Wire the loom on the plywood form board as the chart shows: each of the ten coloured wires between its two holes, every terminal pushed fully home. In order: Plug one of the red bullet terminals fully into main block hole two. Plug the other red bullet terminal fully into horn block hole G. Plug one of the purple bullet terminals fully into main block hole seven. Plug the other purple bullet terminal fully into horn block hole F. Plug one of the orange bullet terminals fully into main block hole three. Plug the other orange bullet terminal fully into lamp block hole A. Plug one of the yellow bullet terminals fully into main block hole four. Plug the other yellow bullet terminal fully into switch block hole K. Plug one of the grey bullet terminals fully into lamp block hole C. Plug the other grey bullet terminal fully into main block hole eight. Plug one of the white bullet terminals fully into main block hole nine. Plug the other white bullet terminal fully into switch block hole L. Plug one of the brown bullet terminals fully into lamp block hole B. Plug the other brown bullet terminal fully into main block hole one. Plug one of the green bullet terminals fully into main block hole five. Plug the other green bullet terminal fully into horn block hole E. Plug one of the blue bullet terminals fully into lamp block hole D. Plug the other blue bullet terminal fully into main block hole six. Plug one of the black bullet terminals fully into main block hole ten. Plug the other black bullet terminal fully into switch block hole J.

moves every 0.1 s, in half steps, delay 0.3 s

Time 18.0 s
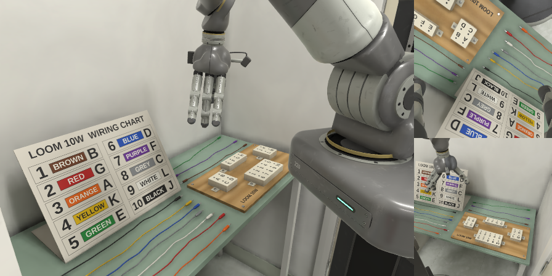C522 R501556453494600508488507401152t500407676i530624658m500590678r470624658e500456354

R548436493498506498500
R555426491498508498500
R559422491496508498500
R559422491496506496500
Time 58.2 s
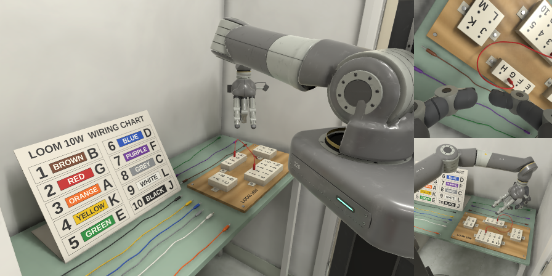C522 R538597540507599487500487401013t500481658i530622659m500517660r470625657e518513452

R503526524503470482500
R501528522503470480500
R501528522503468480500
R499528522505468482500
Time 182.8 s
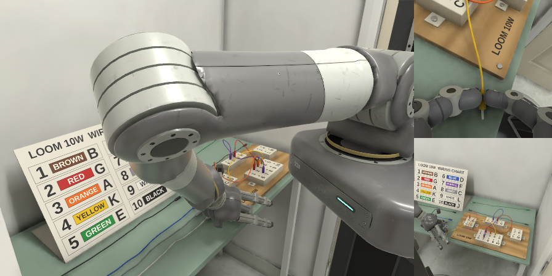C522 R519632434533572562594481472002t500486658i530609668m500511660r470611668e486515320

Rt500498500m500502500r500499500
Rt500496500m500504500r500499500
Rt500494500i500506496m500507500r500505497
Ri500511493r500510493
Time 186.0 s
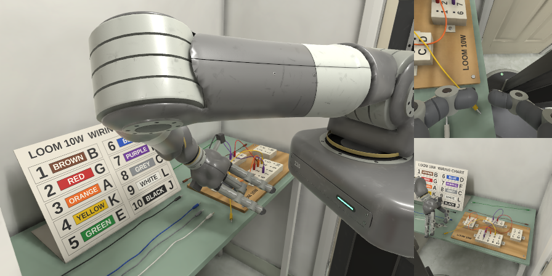C522 R520610433562572531560483422012t500481658i530621660m500517660r470622659e483510327

R500476502500538500500i500505496r500504496
R500478502500538500500
R500478504500538500500i500503497
R502478504500538500500
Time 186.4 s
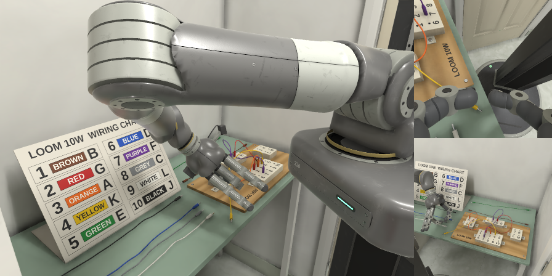C522 R520605433568572512534484408012t500481658i530622659m500517660r470621660e479506339

R504478504500538500500
R502478504500538500500
R502476504500538500500
R502476506500538500500
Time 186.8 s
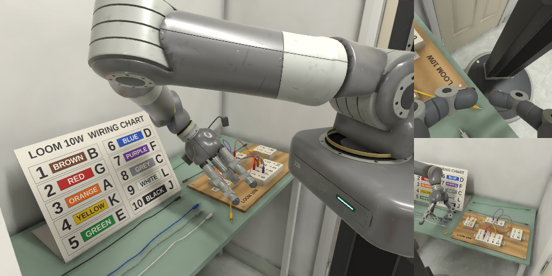C522 R520600433569572493506484401012t500481658i530625657m500517660r470621660e476502352

R504478506500538500500
R506480508500538500500
R507486510500538500500
R507492514500538500500
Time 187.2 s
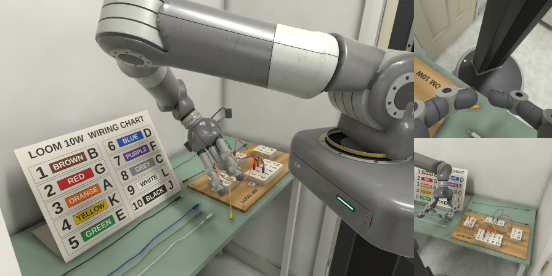C522 R520595434564572474478485404012t500481658i530625657m500517660r470621660e475497365

R507504514500538500500
R507516510500540500500
R506522508500538500500
R504522506500538500500
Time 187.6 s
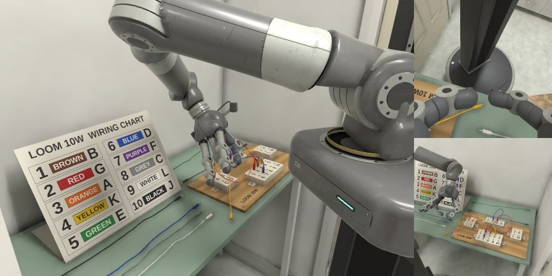C522 R522593436554572457451485414012t500481658i530625657m500517660r470621660e477495381

R504522506500538500500
R504522504500538500500
R504522504500538500500
R502524504502538500500
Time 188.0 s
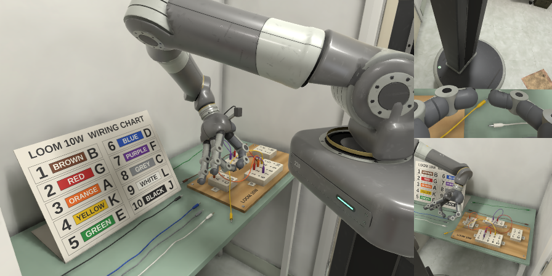C522 R522598438539572443428486432012t500481658i530625657m500517660r470621660e479495395

R502524504502538500500
R502522502500538500500
R502522502500538500500e520506543
R502522502500538500500
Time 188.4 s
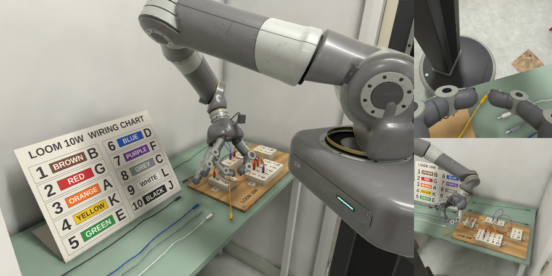C522 R522603438522572434411486456012t500481658i530625657m500517660r470621660e483496407

R502522502500538500500
R502522502502538500500
R502522502502538500500
R502522502500538500500
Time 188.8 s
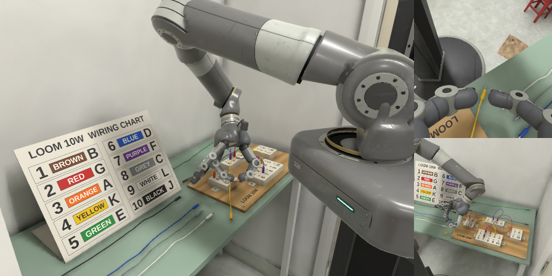C522 R522608439502572431402487483012t500481658i530625657m500517660r470621660e488497417

R502524502500538500500
R502524502500538500500
R500522500500538500500
R500522500502538500500
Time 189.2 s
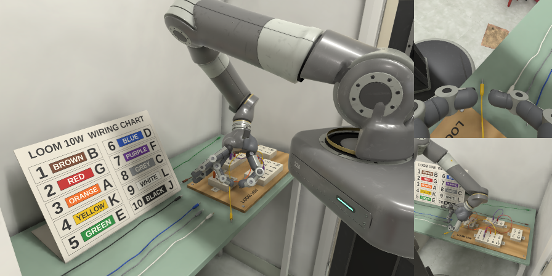C522 R522614439482572433402487512012t500481658i530625657m500517660r470621660e493497425

R502522500502538498500e519504523
R502522500500536498500e517508521
R500522500500522500500
R500522500500508500500
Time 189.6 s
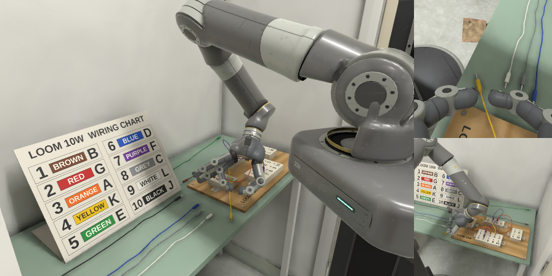C522 R522619440464573441409488540012t500481658i530625657m500517660r470621660e498497432

R500514500
R500504500
hold
hold
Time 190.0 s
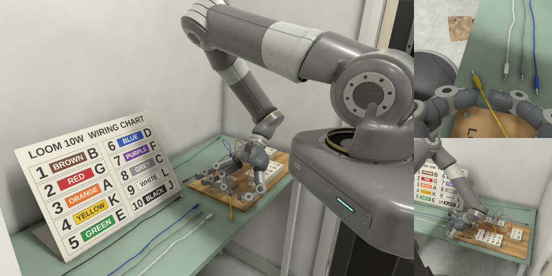C522 R521623440459573445414489549012t500481658i530625657m500517660r470621660e500500435

R496508494
R493516488500498500500
R487528477500494500500
R484536473502492502500
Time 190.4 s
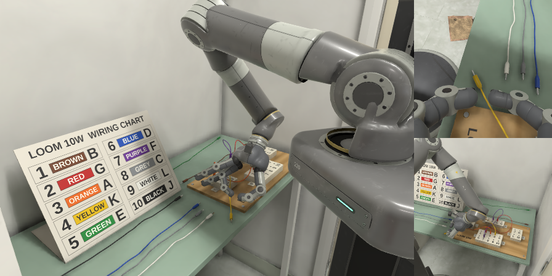C522 R521624439459573445414488549012t500481658i530625657m500517660r470621660e500500434

R485536475502494500500
R489530483500496500500
R494524492
R498516498
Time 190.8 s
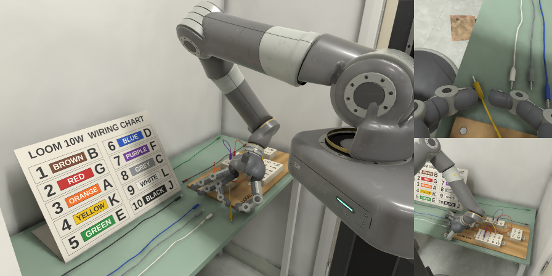C522 R518631434461573443412488545012t500481658i530625657m500517660r470621660e497505432

R500508500
R500504500r500503498
R500504500t500499500r500503497
Rr500503497
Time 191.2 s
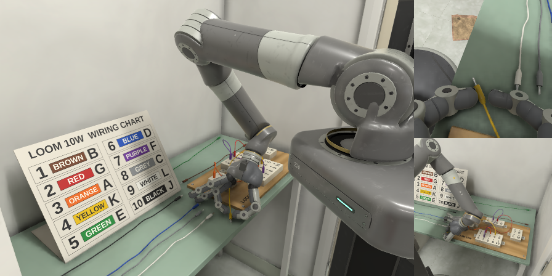C522 R517634433461572443411487544012t500481658i530625657m500517660r470622660e496507433

hold
Rr500501499
Rt500503501m500496500
Rt500504501m500495500
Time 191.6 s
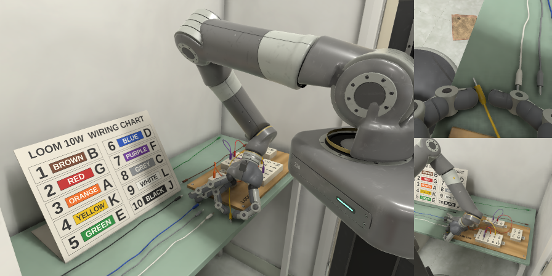C522 R517634433462573443411488544012t500482657i530625657m500517660r470625657e496508433

hold
Rt500504501m500495500
Rt500498501m500495500
Rt500501499i500498502m500496497r500498502
Rt500504497i500493506m500492494r500493506
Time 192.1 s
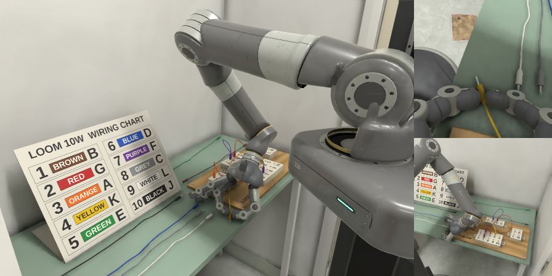C522 R518634433462573443411488544004t500485657i530625657m500512660r470625656e496508433

Rt500507496m500489492
Ri500492506r500493506
R500500500t500509496i500492506m500488494r500492506
R500496500t500509495i500492506
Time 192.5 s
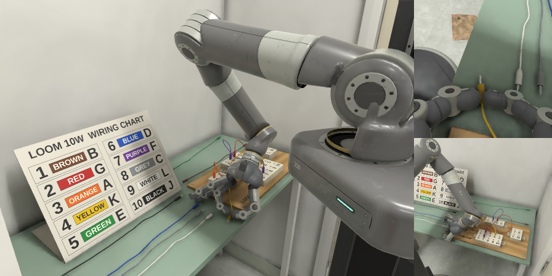C522 R517634433461573443411488544002t500485657i530620661m500510659r470622659e496508433

R500488500i500492505r500492506
R502478498t500510494i500492505m500487493r500492506e493488490
R500470498t500508495i500492505m500489494r500492505e497480490
R498468500t500506497i500492505m500493497r500492505e499472490
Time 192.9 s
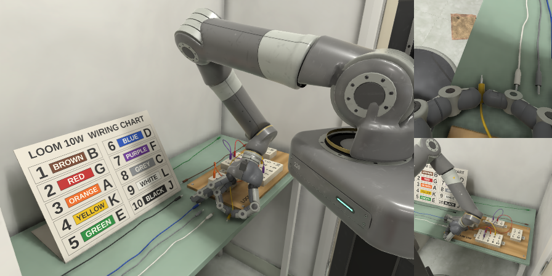C522 R517633433461573443411487544002t500485658i530611668m500510659r470616664e496506432

R500472500t500505497i500492505m500495498r500492505
R500480500i500493504r500492505
R500490498r500492505
Rr500492504
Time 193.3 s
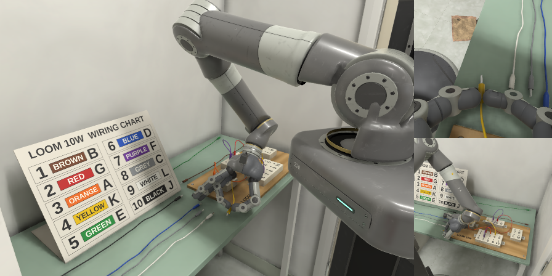C522 R517627433461573443411488544002t500485658i530602673m500510660r470607670e496501430

R500500500
hold
R500496502502500500500m500493497r500497501
R502470506510492495500
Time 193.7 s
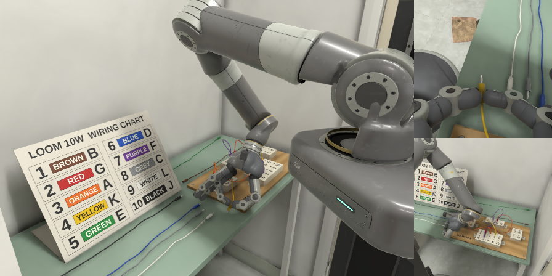C522 R517625433461573443411488544002t500486658i530597676m500510660r470597675e496500430

R505442512521484489500t500505497m500492496
R511422525527480488500t500506497e467432414
R518414541527480488500t500507496m500490494e475440418
R525418560527480490500t500508495m500488493e486452437
